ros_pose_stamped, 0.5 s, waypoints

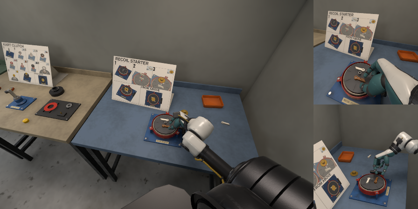R 395 -305 100, 35 42 -84, 77 -64 0, 9, tips 15 29 125, 15 63 125, 7 44 74, -10 40 66, -21 39 60. Base. Camera 61 -43 690, 61 -33 -72, -47 -88 0
pose: {position: {x: 0.3950, y: -0.3051, z: 0.1004}, orientation: {x: -0.869, y: -0.405, z: -0.257, w: 0.120}}
gripper: {position: 0.0091}
thumb: {thumb_x: 0.0148, thumb_y: 0.0295, thumb_z: 0.1247}
index: {index_x: 0.0153, index_y: 0.0635, index_z: 0.1252}
middle: {middle_x: 0.0066, middle_y: 0.0437, middle_z: 0.0741}
ring: {ring_x: -0.0098, ring_y: 0.0402, ring_z: 0.0659}
little: {little_x: -0.0213, little_y: 0.0393, little_z: 0.0596}
base: {forward: 0.0000, left: 0.0000, turn_left: 0.000}

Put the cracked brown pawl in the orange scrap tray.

pose: {position: {x: 0.4099, y: -0.3061, z: 0.0825}, orientation: {x: -0.869, y: -0.405, z: -0.257, w: 0.120}}
gripper: {position: 0.0089}
thumb: {thumb_x: 0.0147, thumb_y: 0.0295, thumb_z: 0.1245}
index: {index_x: 0.0149, index_y: 0.0634, index_z: 0.1253}
middle: {middle_x: 0.0066, middle_y: 0.0436, middle_z: 0.0741}
ring: {ring_x: -0.0099, ring_y: 0.0402, ring_z: 0.0663}
little: {little_x: -0.0212, little_y: 0.0394, little_z: 0.0600}
base: {forward: 0.0000, left: -0.0001, turn_left: 0.000}
